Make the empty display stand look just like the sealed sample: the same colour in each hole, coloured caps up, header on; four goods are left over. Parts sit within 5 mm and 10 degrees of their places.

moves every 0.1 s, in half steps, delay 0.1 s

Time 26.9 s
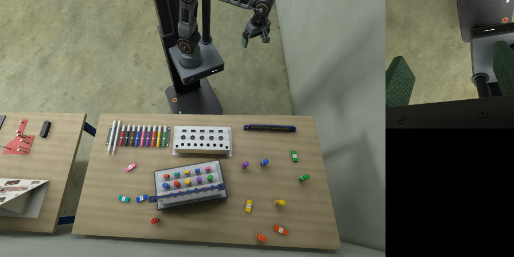C568 R563694443499600500408500462094e487646479

hold
R500496500
R500484500e500484500
R500468500e500466500
R500456500e500458500
R500448500e500460500
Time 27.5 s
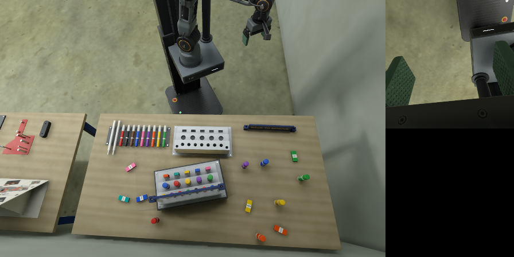C568 R563689443499600500408500462094e487642479

R500452500e500460500
R500458500e500460500
R500462500e500460500
R500460500e500460500
R500460500e500460500
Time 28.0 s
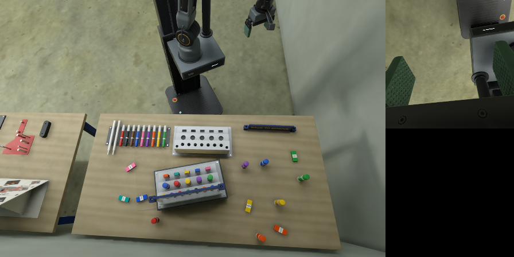C568 R563676443499600500408500462094e487631479

R500462500e500460500
R500464500e500460500
R500470500e500460500
R498482500e500470500
hold
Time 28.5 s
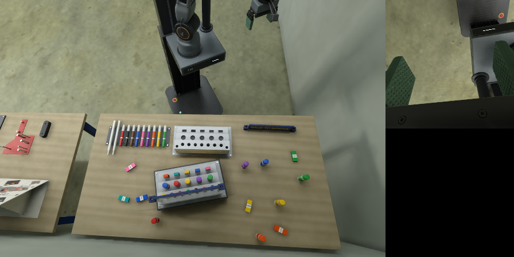C568 R563667443499600500408500462094e487620479

R500500498
hold
R500498500
hold
B504500506
B515500520
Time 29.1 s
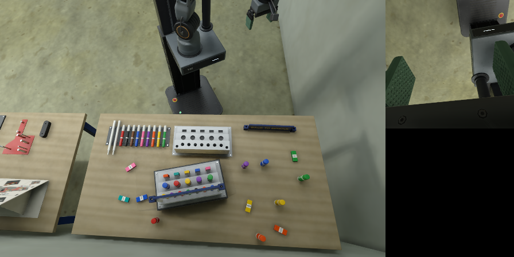C568 R563666443499600500408500462094e487619479

B529501538
R504502496 B541502553
B546503560
B546502559
B540502550
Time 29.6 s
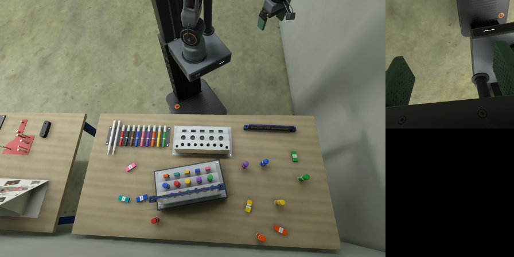C568 R578667442499600500415500448094e497619466

B530501538
B517501520
R496498502 B508500506
B510500504
B520500510
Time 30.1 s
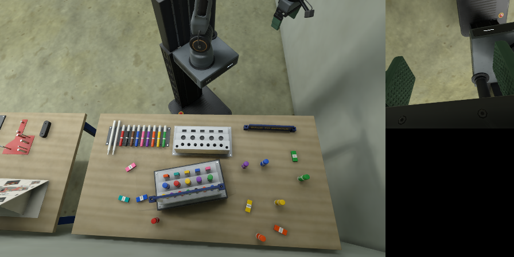C568 R590666443499600500421499438094e506619457

B531501516
B540501521
B548501525
B554502529
B560502533
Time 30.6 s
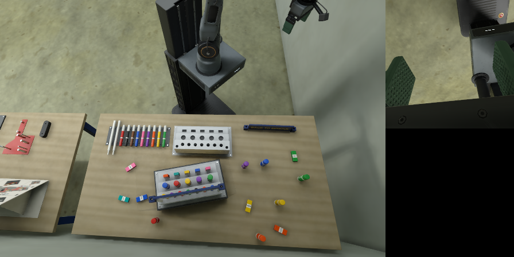C568 R603666435500600500426500433094e519619444

B564502533
R502500500 B566502534
B567502536
B566502535
B563502534
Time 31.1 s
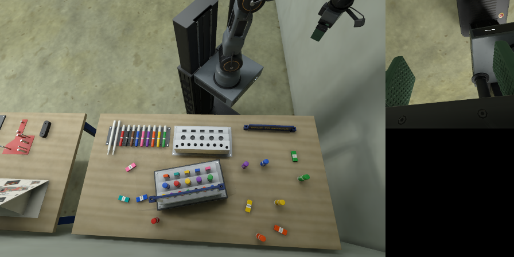C568 R630666424499600500435500424094e545619422

B558502531
B552502527
B545501523
B537501518
R498500500 B528501514
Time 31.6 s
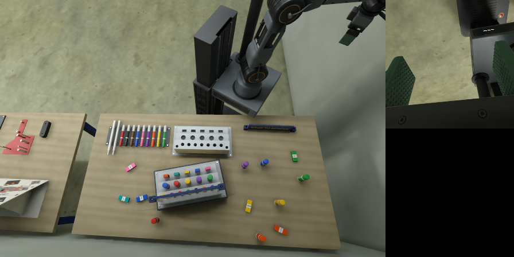C568 R655667418499600500444500417094e571619406

B517501509
hold
hold
hold
hold
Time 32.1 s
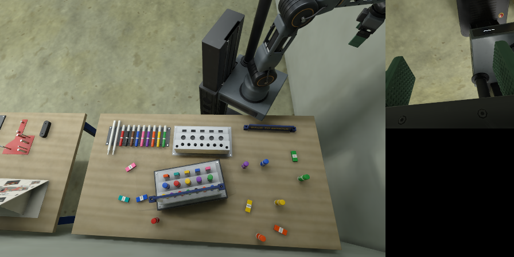C568 R661667416499600500446500416094e578619402

hold
hold
R496512474500506500461 B500500500
R494528445500512502500
R489538425500516502500
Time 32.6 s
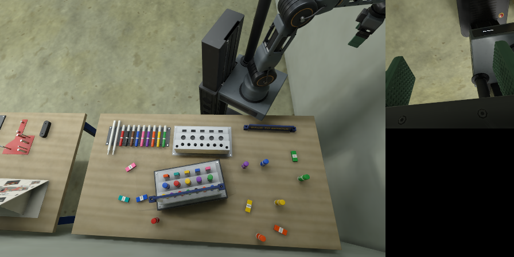C568 R661668414499600500445499416094e577619402

R486544415500518502500
R482546411500520502500
R482546409500520502500
R482548409498520502500
R482548409498522502500
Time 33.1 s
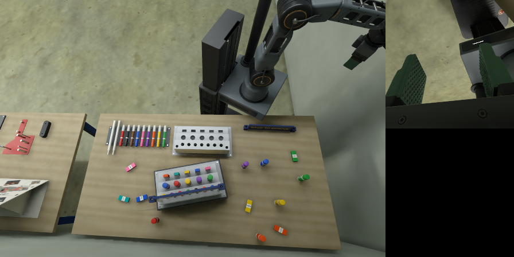C568 R657679391497600501431499427060e574618400

R482548409498522502500
R480548410498520502500
R478548410498520500500
R476548410498520500500
R476548410500520500500
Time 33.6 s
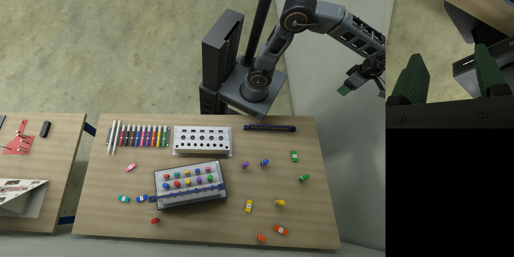C568 R652693366496600501418498442055e578619397

R476550410500520502500
R474550410498520502500
R474548412498520500500
R474548412498520500500
R472550412498520500500
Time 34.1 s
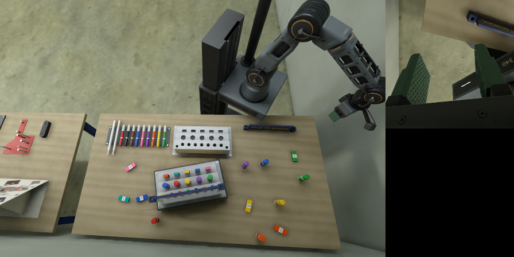C568 R645706342496600502409497459055e585621388

R472552412498520500500
R470550412498520498500
R470550412496520498500
R470550414496518500500
R470550414498518500500
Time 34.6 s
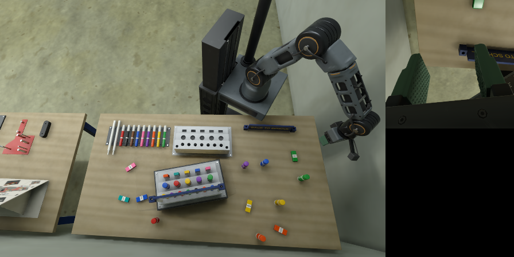C568 R637720318498600502403498477055e592626374

R468552414498520498500
R466552413496520498500
R468552418496520498500
R471550430498516498500
R478546442498512498500
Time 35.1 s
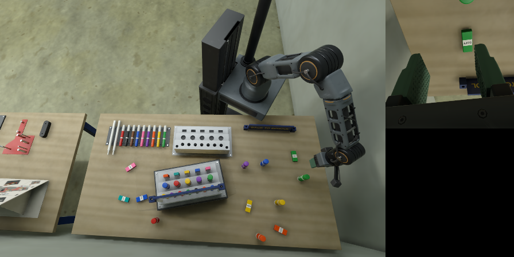C568 R628734295499600501400499496055e594637356

R488540467498508500500
R497534488
R500520498
hold
hold
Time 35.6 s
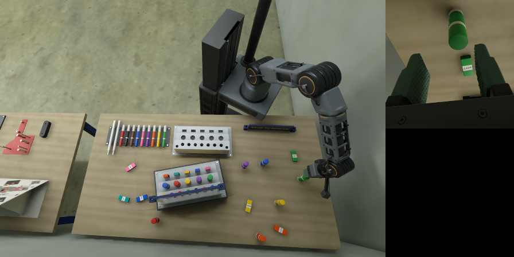C568 R624744287500600501400500502055e595644349

hold
R492524493
R483548489
R485556489
R492552493498500500481
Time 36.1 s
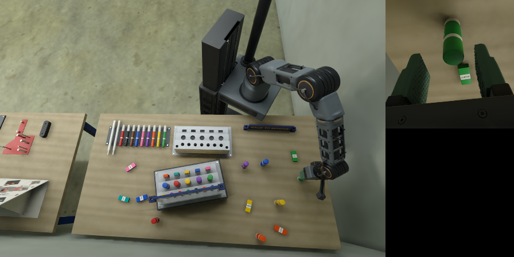C568 R622751286500600501400500502055e595646346

R498540500
R498526500500500500500
R500512500
hold
hold
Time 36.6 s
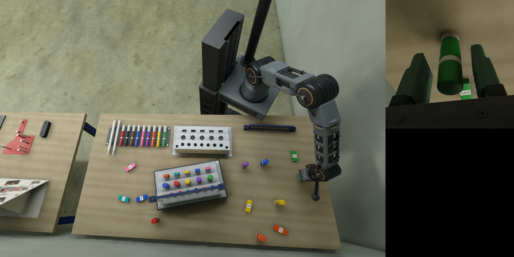C568 R622759285500600500400500502043e596651342

R500500500500500500461
hold
hold
hold
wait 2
R498478502
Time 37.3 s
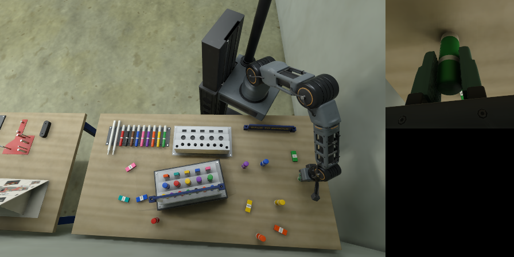C568 R622759285500600500400500502024e596651342

R494458506
R474456522
R451464539502500500500
R434468552
R428468559502500500500
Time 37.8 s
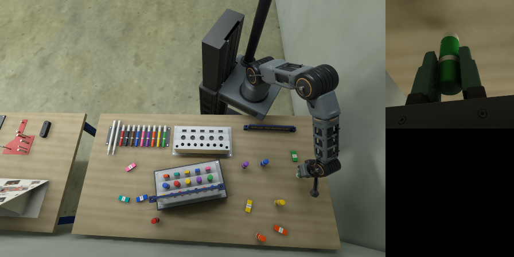C568 R616750290500600500400500502024e592643348

R423468563502500500500
R421470563
R420474561502500500500
R420474561
R418476558
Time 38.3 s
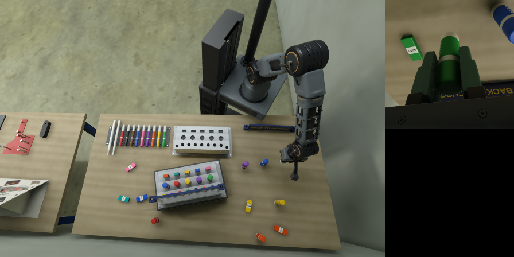C568 R595742306501600501400501502024e580629362

R416480556
R412484554
R410486552
R408488548
R408490548
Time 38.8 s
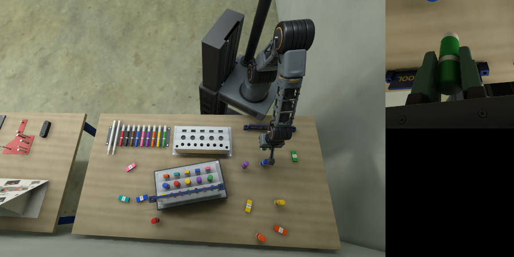C568 R572737322501600501400501502024e570622376

R407492546
R405496543
R403498541500502502500
R403502539
R402506531
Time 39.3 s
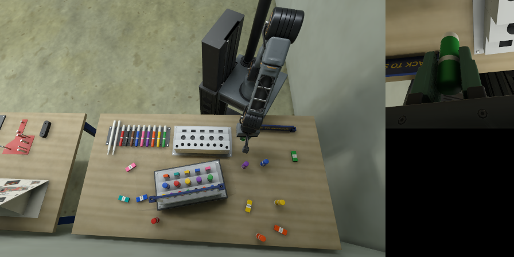C568 R546735334502600501400502502024e564620385

R402512521500502502500
R415522508498502502500
R436528502
R462532497
R484532497
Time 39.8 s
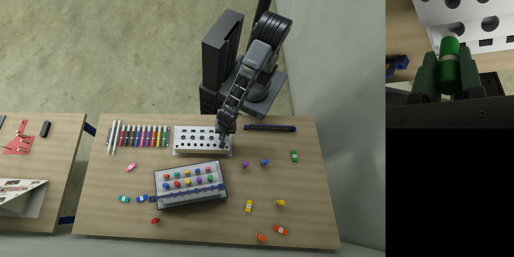C568 R524739339502600500400502503024e554622381

R496520498
R500506500498500502500
hold
R500498500500500500500
hold
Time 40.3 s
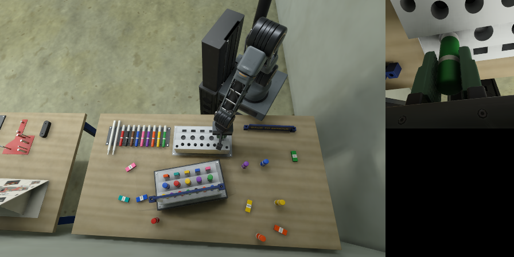C568 R522744339500600499400501503024e551624377

hold
R504502502
R506502502
R506504502
R502506502
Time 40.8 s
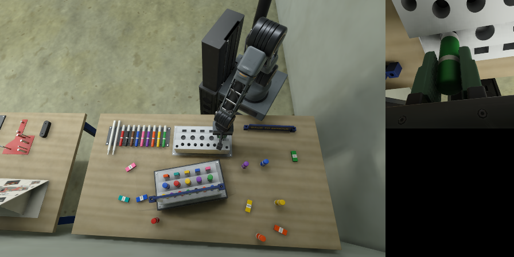C568 R522744339501600499400501503024e551624377

R500512502
R500518500
R500526500
R500530500
R500522500
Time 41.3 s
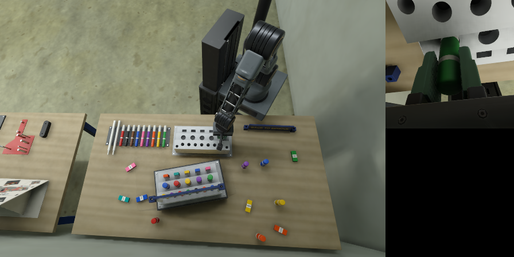C568 R523748339501600499400501503024e549626374

R500512500
hold
hold
R500500500500500500510
hold
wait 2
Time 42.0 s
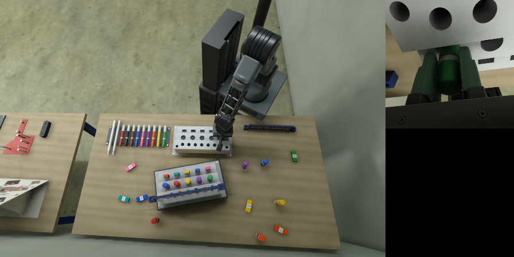C568 R523751339501600499400501503024e547627372

hold
hold
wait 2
R500476500
R498452500
R500438496500498500500
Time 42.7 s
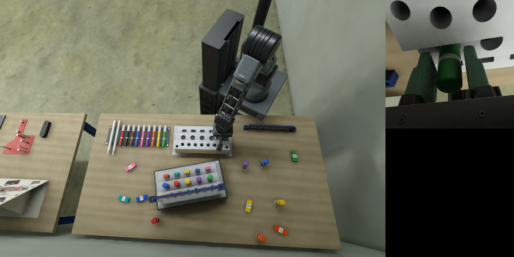C568 R522750339501600499400501503034e548626373

R507436486500494502521
R526444466500488502500
R548460447500482500500
R566480438502478500500
R581496437502476500500
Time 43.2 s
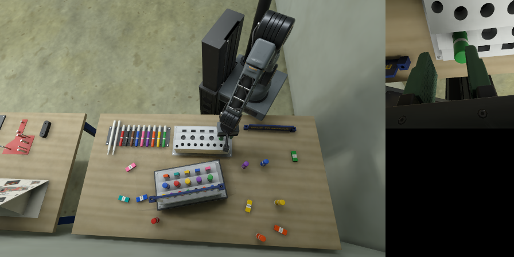C568 R528734332500600499400500495041e558621382

R592506440500476498500
R594512444500476498500
R594516446500476498500
R596516449500478498500
R598516451500478498500
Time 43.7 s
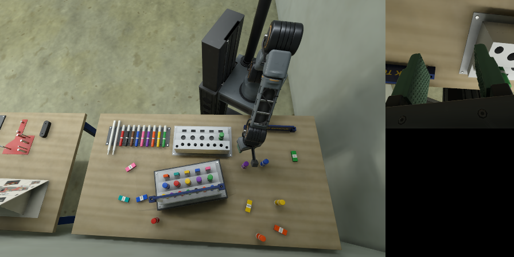C568 R552735317500600500404500472055e564623373

R595518455500478498500
R581520462500480498500
R564522470500484500500
R537528485
R514532495
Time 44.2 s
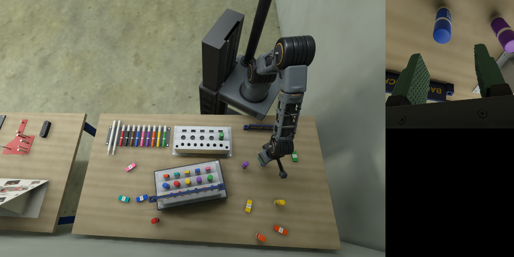C568 R575740306499600501411500455055e572628363

R502522498498498498500
hold
hold
hold
R498524500
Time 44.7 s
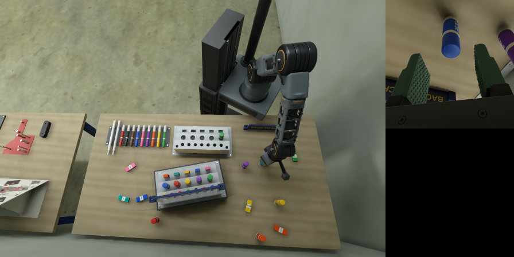C568 R577745305500600500412500453055e573630360

R498548500
R500554500
R500548500500502500481
R500536500
R500524500500500500500
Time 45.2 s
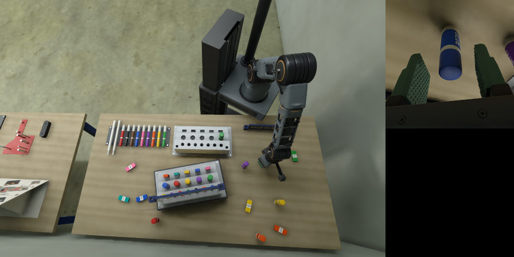C568 R576755305500600501411500454055e573635352

R500512500
hold
hold
R500498500500500500464
hold
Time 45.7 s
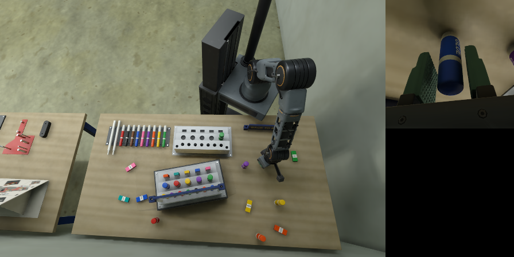C568 R576759305500600501411500454036e573637350

R500500500
hold
hold
hold
R498478502
R492456505
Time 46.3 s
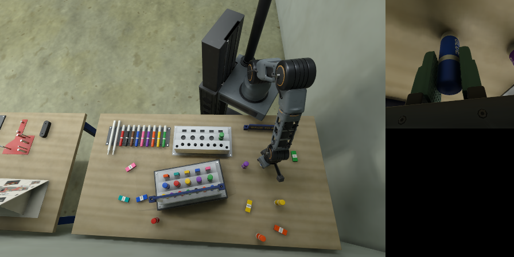C568 R576758305500600501411500454024e573637350

R473448518498504500500
R450450533498510500500
R433448541498512502500
R427448547496512502500
R422450549496512502500
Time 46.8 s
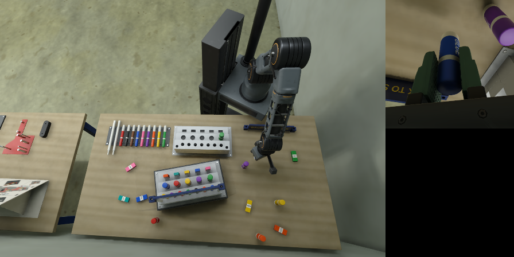C568 R564744312500600498408499460024e568628363

R418450548498514502500
R417452544498514502500
R415456542498514504500
R411460538500514504500
R407464536500514502500
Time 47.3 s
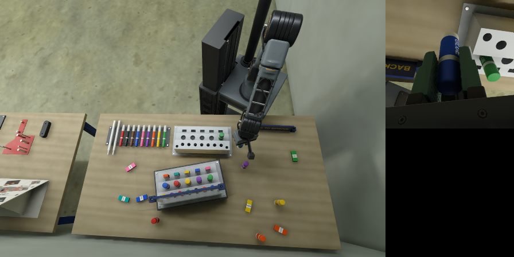C568 R542731325498600495404497472024e563621382

R404472531500514502500
R400482529500514502500
R398494529502514500500
R398504527504514500500
R398512525504514500500
